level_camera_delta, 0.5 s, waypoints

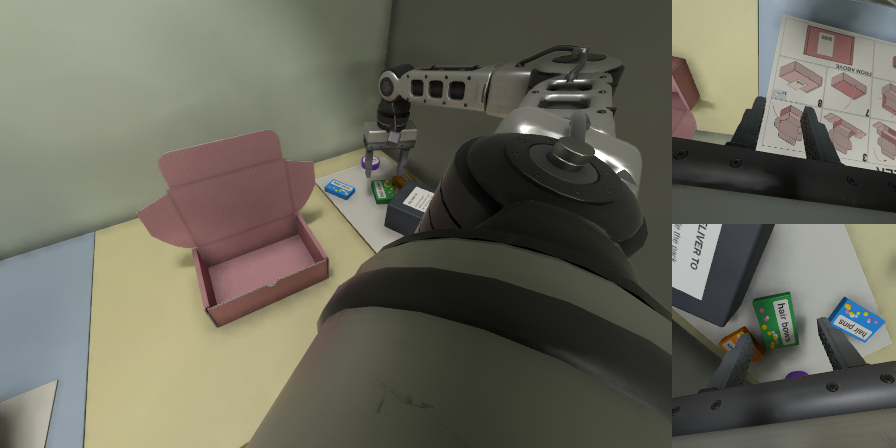R 121 402 586, -1 100 1, -99 -1 -12, 71. L -399 241 -38, -15 94 31, -91 0 -43, 40. Base. Head -60 45. Camera 503, 0 71 70, 100 0 0

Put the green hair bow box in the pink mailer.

R511507519499503499500 L500500500500500500500 B500500500
